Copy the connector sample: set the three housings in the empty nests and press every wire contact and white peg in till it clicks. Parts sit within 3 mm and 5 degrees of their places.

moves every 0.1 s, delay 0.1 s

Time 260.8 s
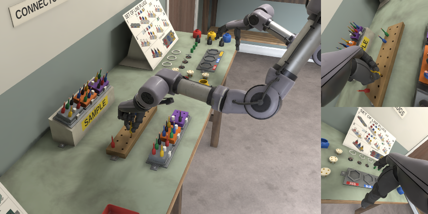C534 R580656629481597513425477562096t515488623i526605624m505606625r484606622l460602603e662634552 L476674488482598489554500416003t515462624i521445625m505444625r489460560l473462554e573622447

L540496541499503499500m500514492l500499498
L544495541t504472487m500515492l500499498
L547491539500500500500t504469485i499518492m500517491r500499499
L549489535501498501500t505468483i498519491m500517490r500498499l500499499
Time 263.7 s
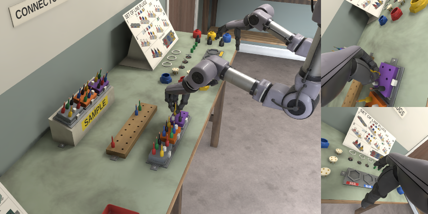C534 R580656629481597513425477562096t515488623i526605624m505606625r484606622l460602603e662634552 L515677518483598488558500419002t515462623i521445625m505445625r488457556l472460551e609635469

L507515498
L509519497
L509519497
L510518498499500498500
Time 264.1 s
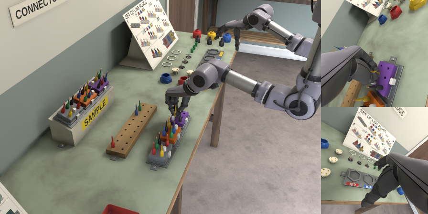C534 R579655629481597513425477562096t515488623i526605624m505606625r484606622l460602603e662633552 L516679517481598489558502419001t514462623i521446625m505445624r488457556l472460551e611635468

hold
hold
L504508500
L500500502
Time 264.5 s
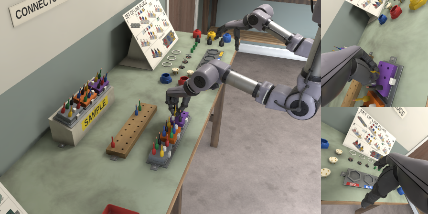C534 R579656629481597513425477562096t515488623i526605624m505606625r484606622l460602603e662633552 L516679517480597489558503419001t514462623i521447625m505445624r488457556l472460551e611635468

L499497503
L499496502
L499496502t505467483i499517492m500516491
hold
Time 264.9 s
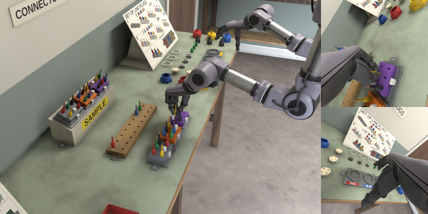C534 R580656629481597513425477562096t515488623i526605624m505606625r484606622l460602603e662634552 L516678518483598488558500419002t514462623i521446625m505445625r488457556l472460551e609635469

hold
hold
L500502500t503475489i499513495m500513494
L500503500t501491497i500505498m500505498
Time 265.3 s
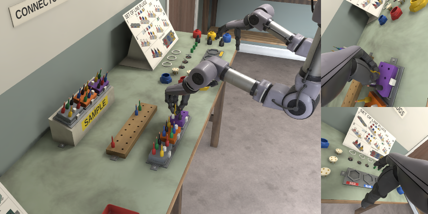C534 R580655629481597513425477562096t515488623i526605624m505606625r484606622l460602603e662634552 L515678518483598488558500419002t514462623i521446625m505444625r488457556l472460551e609635469

L500503500t500501500i500499500m500500499
Lm500499500
Li500499500
Lt500499499i500499500m500499500
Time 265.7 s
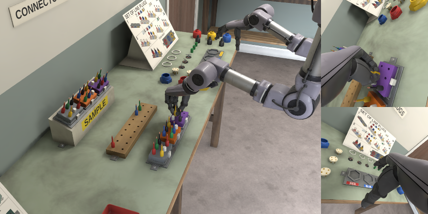C534 R580656629481597513425477562096t515488623i526605624m505606625r484606622l460602603e662634552 L515678518483598488558500419006t514465624i521445625m505443625r488457556l472460551e609635469

Lt500501500i500497500m500497500
Lt501503500i501493500m500494500r500501503l500501502
Lt501504500m500495500r500502506l500502505
Lm500498500r500503507l501502506
